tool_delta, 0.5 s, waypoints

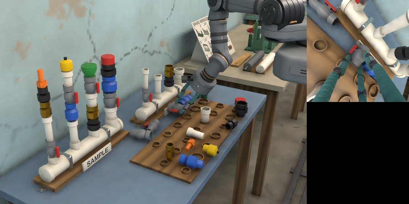R 132 691 1412, -45 83 32, -72 -55 41, 50. Base. Camera 1504, 0 43 90, 100 0 0

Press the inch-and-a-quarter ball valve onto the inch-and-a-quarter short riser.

R500512482500500500495 B500500500
